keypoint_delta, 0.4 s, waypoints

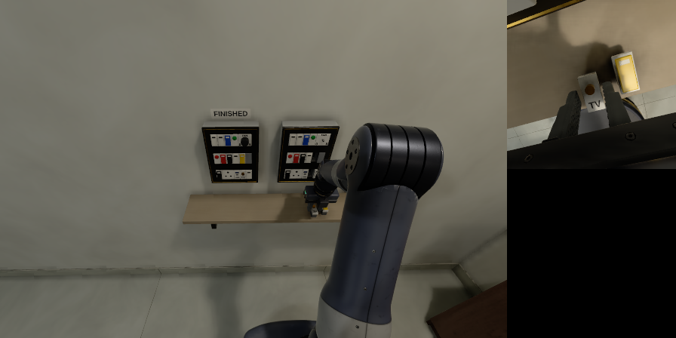R 242 619 504, 0 99 16, 100 0 1, 30. Base. Camera 1459, 0 64 77, 100 0 0

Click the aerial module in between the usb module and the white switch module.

R500500499519501502483501501 B500500500
